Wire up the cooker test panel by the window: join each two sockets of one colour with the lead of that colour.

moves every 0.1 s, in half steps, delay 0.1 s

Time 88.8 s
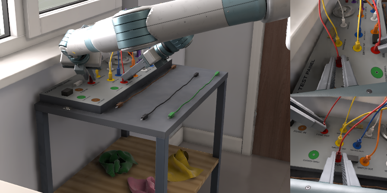C522 R482647657433565535546500589016e559575707 L452647655512565575599500484016e491575539

R516478492499498498500 L501488491
R531460485501496496500 L503476478
R540448480504490488500 L511460458494500502500
R543448477508484480503e491446503 L522452441489502504500
R536454477511478471500 L544454432479504507500e495420444
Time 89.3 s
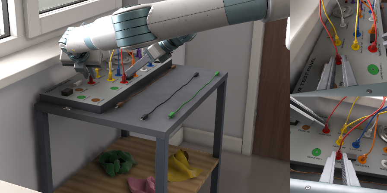C522 R487640654435569533542496591019e558570708 L453642650511567573599501484016e491570533

R531462481511476464500 L561466426473506507500e499404448
R532470489512474462500 L575474423467506509500
R537474502511472460500 L580480421463506511503
R549480525511470460500 L582482420463506511500
R558482545511470460500 L583482422462508511500e507406485
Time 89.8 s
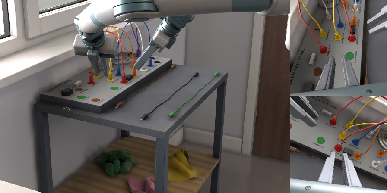C522 R494634653449581529520479596019e558557710 L466636634508582557598504480019e491549523

R568486561511470460500 L576484427462508511500e508410497
R571486568511472460500 L565488439462508511500e504420518
R574488572513472459500 L550494455460506512500e498448537
R571488570513472459500 L532498472460506512500e493466553
R569492571513472459500 L519502483458506513500
